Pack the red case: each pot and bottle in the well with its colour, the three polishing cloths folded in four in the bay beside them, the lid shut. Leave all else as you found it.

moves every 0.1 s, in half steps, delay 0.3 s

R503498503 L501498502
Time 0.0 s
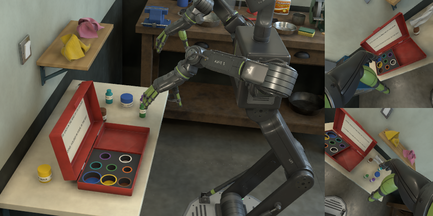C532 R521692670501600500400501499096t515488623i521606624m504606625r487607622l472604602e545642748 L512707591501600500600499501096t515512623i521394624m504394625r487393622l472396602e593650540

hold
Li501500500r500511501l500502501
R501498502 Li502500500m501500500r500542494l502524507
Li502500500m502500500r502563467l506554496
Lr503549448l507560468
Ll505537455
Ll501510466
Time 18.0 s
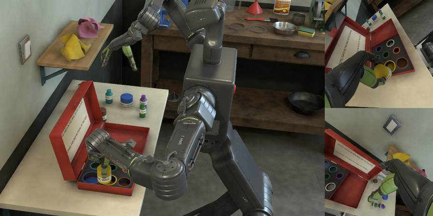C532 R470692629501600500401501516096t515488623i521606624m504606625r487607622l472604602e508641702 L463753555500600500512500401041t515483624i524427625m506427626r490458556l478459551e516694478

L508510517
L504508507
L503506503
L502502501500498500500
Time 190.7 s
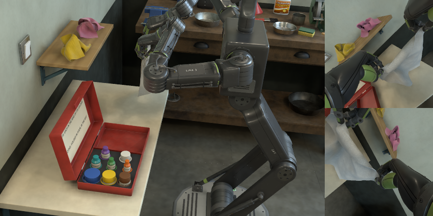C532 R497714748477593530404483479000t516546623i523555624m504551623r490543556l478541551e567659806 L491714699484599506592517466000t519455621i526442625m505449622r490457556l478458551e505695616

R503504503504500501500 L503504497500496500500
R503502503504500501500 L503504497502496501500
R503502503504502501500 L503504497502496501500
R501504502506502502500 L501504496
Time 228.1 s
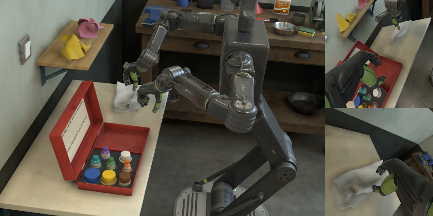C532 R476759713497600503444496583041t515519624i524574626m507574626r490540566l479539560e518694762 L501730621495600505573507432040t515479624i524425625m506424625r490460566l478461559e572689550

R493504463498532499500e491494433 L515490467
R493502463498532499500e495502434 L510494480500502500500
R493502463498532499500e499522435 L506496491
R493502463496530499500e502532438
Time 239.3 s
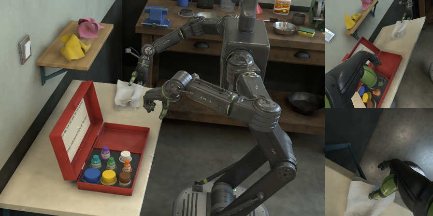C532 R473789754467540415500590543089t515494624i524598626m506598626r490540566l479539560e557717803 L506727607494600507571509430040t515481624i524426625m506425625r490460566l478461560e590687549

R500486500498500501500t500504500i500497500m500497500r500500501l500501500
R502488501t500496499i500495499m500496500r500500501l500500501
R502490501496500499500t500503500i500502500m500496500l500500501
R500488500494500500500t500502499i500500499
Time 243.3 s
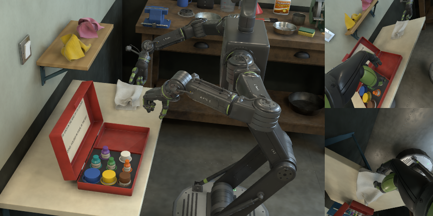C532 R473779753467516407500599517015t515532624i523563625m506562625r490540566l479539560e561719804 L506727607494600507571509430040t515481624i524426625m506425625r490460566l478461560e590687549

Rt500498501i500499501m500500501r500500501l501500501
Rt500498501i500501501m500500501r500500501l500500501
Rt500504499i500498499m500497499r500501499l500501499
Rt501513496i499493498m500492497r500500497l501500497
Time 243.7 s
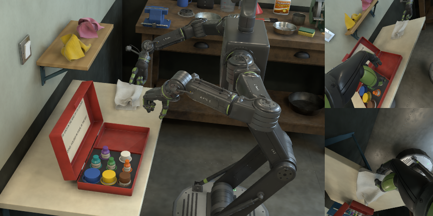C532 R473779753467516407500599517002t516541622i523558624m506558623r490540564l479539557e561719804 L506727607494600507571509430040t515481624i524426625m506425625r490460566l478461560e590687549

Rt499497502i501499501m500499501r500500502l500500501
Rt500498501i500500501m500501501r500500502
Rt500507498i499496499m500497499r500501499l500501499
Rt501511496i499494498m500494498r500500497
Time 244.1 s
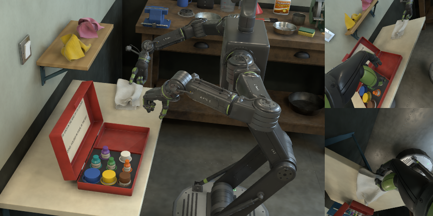C532 R473779753467516407500599517000t516542622i523557624m506555623r490540563l479539557e561719804 L506727607494600507571509430040t515481624i524426625m506425625r490460566l478461560e590687549

Rt501512496i499494498m499494498r500500497
Rt501512496i499494498r500500497l501500498
Rt501513495m499495497l500500498
Ri499493497r500500497l500500498
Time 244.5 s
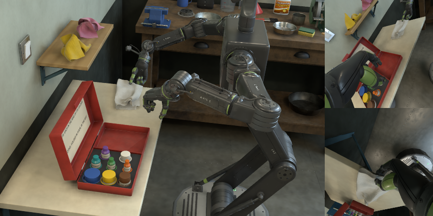C532 R473779753467516407500599517000t515541623i523556625m506554624r490541563l479540557e561719804 L506727607494600507571509430040t515481624i524426625m506425625r490460566l478461560e590687549

Rl500500498
Rr500501497l500501498
Rl500501498
Rm500494498l500501498
Rr499501499
R502496501502500501500r499501499l500501499
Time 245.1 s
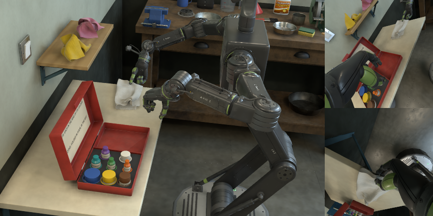C532 R473779753467516407500599517000t515542623i523555625m505554624r491541558l479540553e561719804 L506727607494600507571509430040t515481624i524426625m506425625r490460566l478461560e590687549

R502494501504500501500r499501499
R501490498506500502500r500501499
R501484498510500501500i499494498
R501478498515500500500
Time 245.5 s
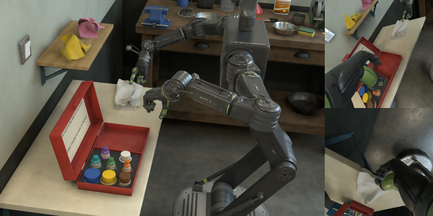C532 R473779754467517407500598518000t515542623i523555624m506554624r490542556l478542551e561719804 L506727607494600507571509430040t515481624i524426625m506425625r490460566l478461560e590687549

R502476499518500501500
R501474496521500499500e494468509
R500472492523500500500t502513495e490466508
R501472488527500501500
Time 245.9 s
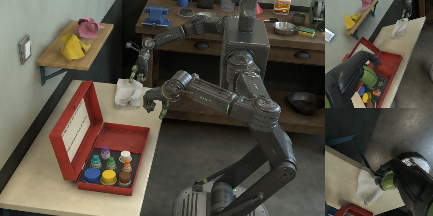C532 R473776753467525409500596526000t515542623i524555625m506554624r490543556l478542551e561716805 L506727607494600507571509430040t515481624i524426625m506425625r490460566l478461560e590687549

R502474486529500500500
R500472484531500500500
R499472481531500500500
R501472480531500500500
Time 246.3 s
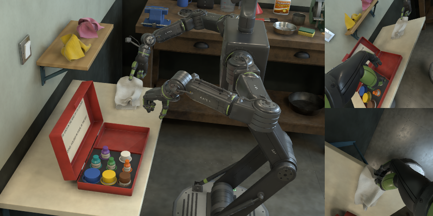C532 R473771751467541415500590544000t515542623i524555625m506554624r490543556l478542551e559709807 L506727607494600507571509430040t515481624i524426625m506425625r490460566l478461560e590688549

R500472475531500500500
R501472473531500500500
R501474473531500500500
R501474473531500500500
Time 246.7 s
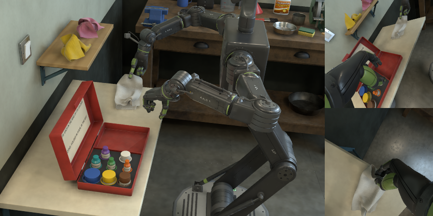C532 R473767748467560427500577563000t515542623i524555625m506554624r490543556l478542551e555704805 L506727607494600507571509430040t515481624i524426625m506425625r490460566l478461560e590688549

R502474471531500500500
R502474471531500500500
R502476471531500500500
R500478469531500500500
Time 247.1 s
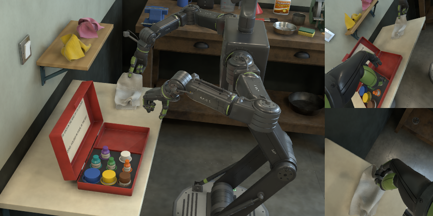C532 R473762743467575443499561580000t515542623i524555625m506554624r490543556l478542551e546701801 L506727607494600507571509430040t515481624i524426625m506425625r490460566l478461560e590688549

R501482467531500500500
R501486465529500502500
R502488463529500502500
R504490464529500500500e455486436
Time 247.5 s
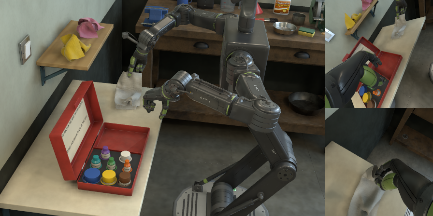C532 R473758738467585459499543590000t515542623i524555625m506554624r490543556l478542551e536698792 L506727607494600507571509430040t515481624i524426625m506425625r490460566l478461560e590688549

R502490463527500499500e459484437
R502490463527500501500e462482434
R504494462527500501500e463480424
R500492461525500500500e465470422
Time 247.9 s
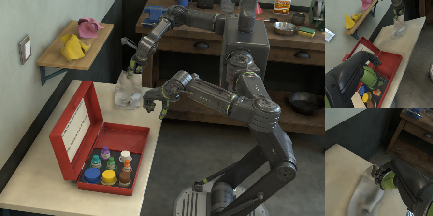C532 R473756730466592481499520598000t515542623i524555625m506554624r490543556l478542551e527695780 L506726607494600507571509430040t515481624i524426625m506425625r490460566l478461560e590687549

R500502461525500500500e472476420
R503506459523500500500e475488415
R501506457523500500500e480504422
R503512459521500499500e487528426
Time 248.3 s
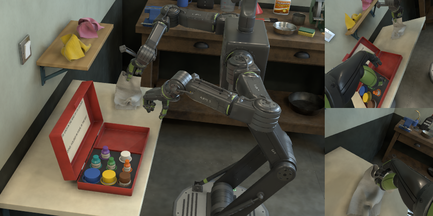C532 R473755722466594499499500600000t515542623i524555625m506554624r490543556l478542551e519690764 L506727607494600507571509430040t515481624i524426625m506425625r490460566l478461560e590687549

R503514459518500501500
R502514461518500501500
R504514464516500500500e499530435
R503516468514500502500
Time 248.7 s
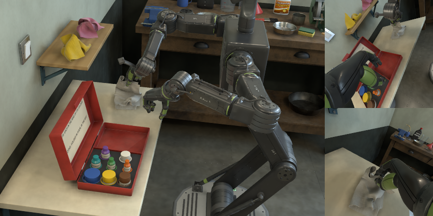C532 R473758713466593515499484599000t515542623i524555625m506554624r490543556l478542551e515691748 L506727607494600507571509430040t515481624i524426625m506425625r490460566l478461560e590688549

R502520471512500501500
R502520476510500501500
R502516478508500500500
R502512484506500500500
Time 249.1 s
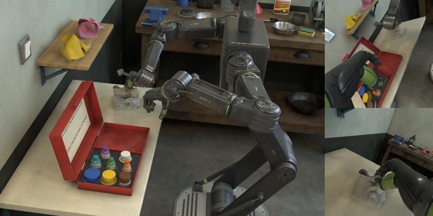C532 R473761706466590526499472596000t515542623i524555625m506554624r490543556l478542551e515697735 L506727607494600507571509430040t515481624i524426625m506425625r490460566l478461560e590688549

R503508490504500501500
R502504494
R502500499
hold
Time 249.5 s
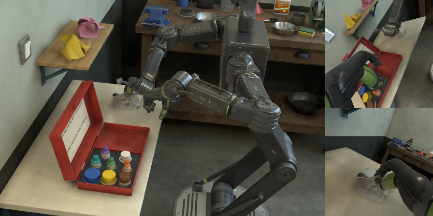C532 R473765701466589532499466594000t515542623i524555625m506554625r490543556l478542551e516701726 L506727607494600507571509430040t515481624i524426625m506425625r490460566l478461560e590688549

hold
hold
hold
hold
hold
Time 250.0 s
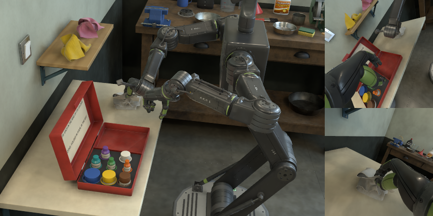C532 R473765701465588532499466594000t515542623i524555625m506554625r490543556l478542551e516701724 L506727607494600507571509430040t515481624i524426625m506425625r490460566l478461560e590688549

hold
R503500503
R503504503
R502508501502500499500
R502510499
R503512497502500501500
R503514495
R505516495502500501500
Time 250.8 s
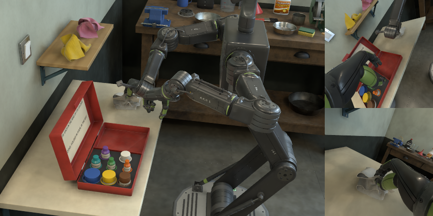C532 R473767701466588533499465594000t515542623i524555625m506554625r490543556l478542551e516702724 L506727607494600507571509430040t515481624i524426625m506425625r490460566l478461560e590688549

R505516497
R503514497502500501500
R503510497502500501500
R504508499e505516495
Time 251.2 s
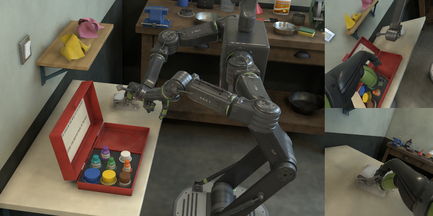C532 R473770700466588534499464593000t515542623i524555625m506554625r490543556l478542551e517705721 L506727607494600507571509430040t515481624i524426625m506425625r490460566l478461560e590688549

R504504501
hold
hold
hold
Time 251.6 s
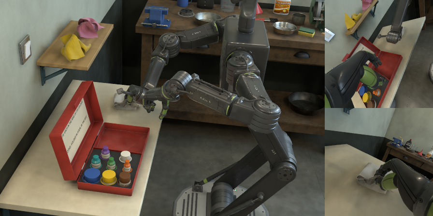C532 R473773699466587535499463593000t515542623i524555625m506554624r490543556l478542551e518708719 L506727607494600507571509430040t515481624i524426625m506425625r490460566l478461560e590688549

hold
Rt501511496m500495497r500500501l501499501
Rt501504499i499498499m500499499r500500503l500499501
R502498501t500495501i500503500m501504500r500498508l501497505
R501498498t500494502i500502501m501503501r500498505l500498505
R501498496t500488501i500507501m500508501r500499503
R501496496t500494501i500503501m500503501r500500502l500500502
R503496497t500493500i500506500m500507500l501500502
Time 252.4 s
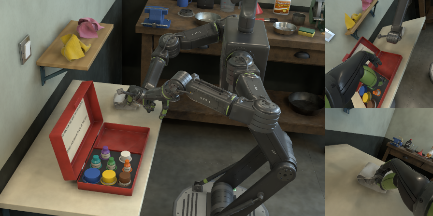C532 R473773699466587535499463593000t515541623i523556625m506555624r490542560l478540553e519708720 L506727607494600507571509430040t515481624i524426625m506425625r490460566l478461560e590688549

R501496496t500499500i500501500m500501500r500500502
R501498496t500495500i500506500m500506500r500500502l500500502
R501498496t500499500i500502500m500502500l500500502
Rt500493500i500506500m500507500r500499501
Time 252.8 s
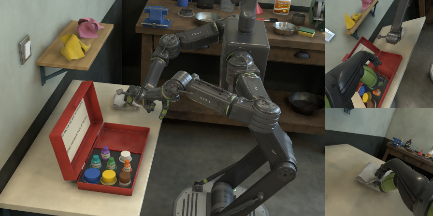C532 R473773698466587535499463593016t515531625i524562626m506562625r490541564l478539557e519708718 L506727607494600507571509430040t515481624i524426625m506425625r490460566l478461560e590688549

R502496499t500498500i500502500m500502500
R503494497t500495500i500504500m500504500
R502492494t500499500i500500499m500499500
R503486495496500501500t500497500i500503500m500503500
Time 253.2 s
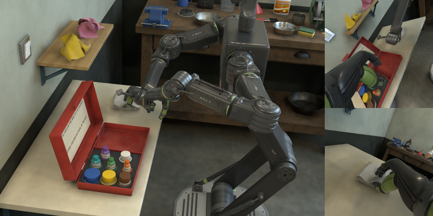C532 R473773696466587535499463593024t515527624i524567626m506567625r490541566l478539560e519709717 L506727607494600507571509430040t515481624i524426625m506425625r490460566l478461560e590688549

R505480495492500500500t500499500i500501500m500501500
R505476497490500499500t500497500i500503500m500503500
R505474497488500499500t500498500
R505474503486500498500
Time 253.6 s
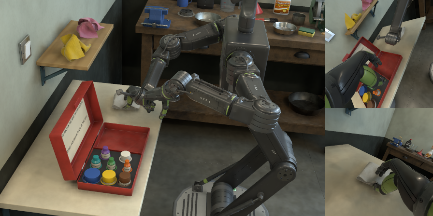C532 R473772695466588534499464593031t515524624i524569625m506569625r490540566l479539560e519708717 L506727607494600507571509430040t515481624i524426625m506425625r490460566l478461560e590688549

R503476513485500496500
R501478525485500494500
R501478535486502490500
R499480543485502488500
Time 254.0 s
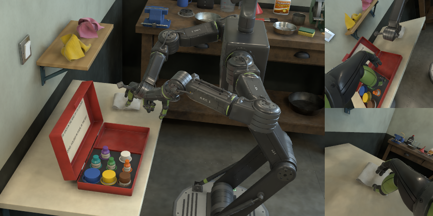C532 R474767694467591526499472596036t515522624i524572625m506572625r490540566l479539560e517703722 L506727607494600507571509430040t515481624i524426625m506425625r490460566l478461560e590688549

R498480545485502488500
R498480547485502488500e497470557
R498482547485502488500e499460551
R499484543484502490500e502456548
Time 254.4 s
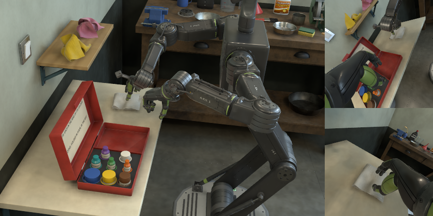C532 R474763700473595516498483599036t515521624i524572625m506572625r490540566l479539560e515699733 L506727607494600507571509430040t515481624i524426625m506425625r490460566l478461560e590688549

R500486537486502490500e504460538 Le500496500
R500488529492500492500e503472526
R500492523495500495500e503488519
R501494513497500497500e502492509
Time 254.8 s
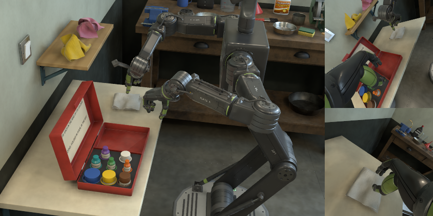C532 R473759709482598505499495600036t515521624i524572625m506572625r490540566l479539560e515691745 L506727607494600507571509430040t515481624i524426625m506425625r490460566l478461560e590688549

Re501500504
hold
R502496501
hold
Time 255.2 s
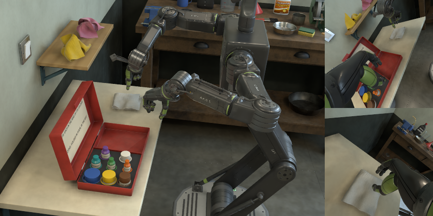C532 R473758714486599500499499600036t515521624i524572625m506572625r490540566l479539560e515687750 L506727607494600507571509430040t515481624i524426625m506425625r490460566l478461560e590688549

hold
R503500505t500498500i500502500m500502500
R502504509502500501500t500496500i500503500m500503500
R501512513506500502500t500497500m500503500
R500516516510500503500t500497500i500503500m500503500
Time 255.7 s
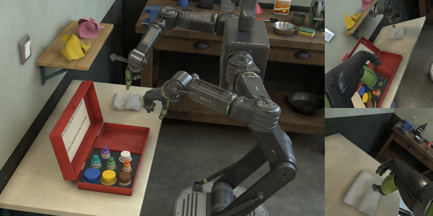C532 R473758714486599500499500600036t515521624i524572625m506572625r490540566l479539560e515687750 L506727607494600507571509430040t515481624i524426625m506425625r490460566l478461560e590687549

R501522521512500503500
R500524523512500503500t500498500i500502500m500502500
R501524521512500503500
R502522517509500505500i500501500m500501500
